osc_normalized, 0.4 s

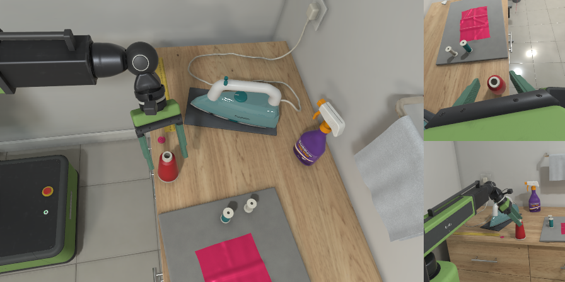R 751 -176 108, 14 -56 -82, -97 -23 0, 80. Camera 738 -515 813, 17 46 -87, 98 -17 10

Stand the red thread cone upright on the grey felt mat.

[-0.001, 0.000, -0.180, 0.000, 0.000, 0.000, -0.45]
